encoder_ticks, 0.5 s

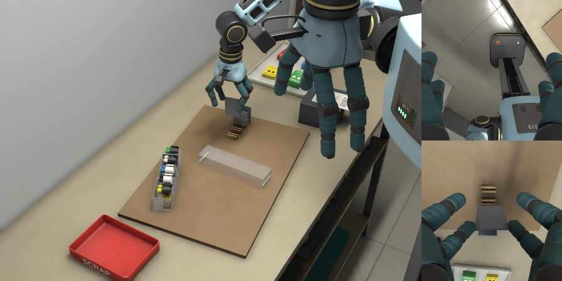R joints 19 113 -56 109 103 -51 39, 298 -533 147, 0 -1 -100, 76 -65 0, 53, tips 19 -35 131, 19 34 131, -19 27 132, -19 -28 131. L joints 156 10 -147 47 -23 115 -72, 461 197 634, 0 0 -100, 0 -100 0, 112, tips 19 66 131, 19 -66 131, -19 -66 131, -19 66 131. Torso joints 778. Base. Camera 766 705 1040, -25 -75 -61, -95 32 0
2268,3337,1409,3283,3222,1467,2496,53,19,-35,131,19,34,131,-19,27,132,-19,-28,131,3819,2164,380,2587,1781,3352,1228,112,19,66,131,19,-66,131,-19,-66,131,-19,66,131,778,0,0,2048

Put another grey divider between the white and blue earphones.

2326,2933,1681,3156,2935,1092,2553,54,19,-35,131,19,34,131,-19,20,131,-19,-22,130,3820,2164,380,2589,1781,3352,1228,112,19,66,131,19,-66,131,-19,-66,131,-19,66,131,778,0,0,2048
